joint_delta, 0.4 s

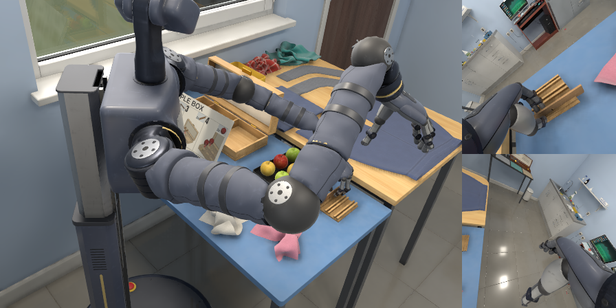R joints 112 44 -72 92 -101 97 -135, 568 -224 536, 0 0 -100, 100 0 0, 96, tips 15 -12 123, 21 106 124, 4 106 125, -13 107 122, -28 104 102. L joints 59 31 -75 56 92 -43 -38, 657 178 37, 0 0 -100, -63 78 0, 14, tips 15 -32 124, 23 -61 125, 6 -61 125, -10 -40 66, -21 -39 60. Torso joints 725. Base. Camera 121 -965 1061, 11 79 -60, 99 -9 7

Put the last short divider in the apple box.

L498497501495501501496493t500497501i500504500m500505500r500500500l500500500 B500500500
